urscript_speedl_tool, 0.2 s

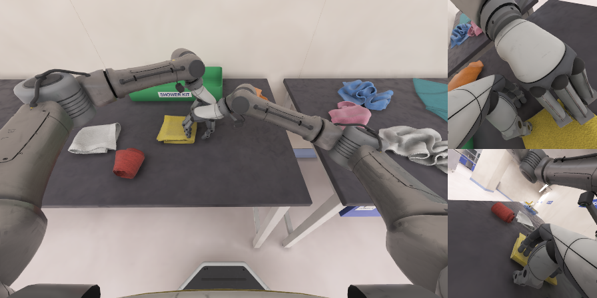R -105 454 465, -34 94 0, -94 -34 0, 40, tips 14 22 134, 25 79 135, 7 79 135, -11 79 131. L -95 457 558, -34 94 0, -94 -34 0, 41, tips 14 -22 134, 25 -80 135, 7 -79 136, -11 -79 131. Base. Head 0 49. Camera 482, 0 75 66, 100 0 0

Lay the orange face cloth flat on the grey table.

speedl(in_tool([0.000, -0.039, -0.022, 0.09, 0.01, 0.00]), a=5) # right
rq_move(157) # right
set_thumb([0.000, 0.000, 0.000]) # right
set_index([0.000, 0.000, 0.000]) # right
set_middle([0.000, 0.000, 0.000]) # right
set_ring([0.000, 0.000, 0.000]) # right
speedl(in_tool([0.000, -0.040, -0.026, 0.06, 0.01, 0.00]), a=5) # left
rq_move(156) # left
set_thumb([0.000, 0.000, 0.000]) # left
set_index([-0.001, 0.007, -0.003]) # left
set_middle([0.000, 0.000, 0.000]) # left
set_ring([0.000, 0.000, 0.000]) # left
set_base([0.000, 0.000, 0.00])
set_head([0.00, 0.00])
